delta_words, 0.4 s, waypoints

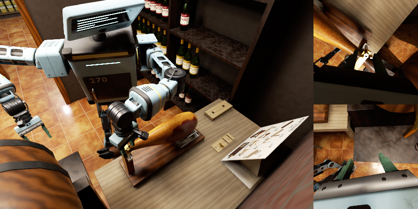R -594 767 503, 39 85 -35, -66 -1 -75, 75. L -116 634 383, 1 100 0, -57 1 -82, 44. Base. Camera 942, 1 70 71, 100 -1 0

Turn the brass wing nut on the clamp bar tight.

R right 0 L up 1 ccw 12 close 40 B500500500
